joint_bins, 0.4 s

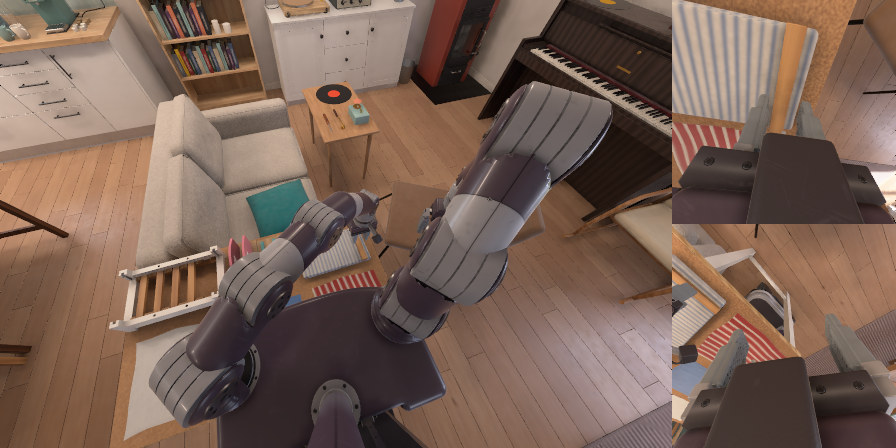R joints 52 7 26 118 0 30 -23, 245 -422 251, 0 1 -100, -48 -88 -1, 94. L joints -53 70 15 48 0 48 53, 379 -236 73, -1 1 -100, 0 -100 -1, 36. Torso joints 759. Base. Camera 7 -24 859, 50 -16 -85, -30 -95 0

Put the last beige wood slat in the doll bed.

128 128 128 128 128 128 128 255 130 149 123 113 128 128 126 97 128 128 128 128
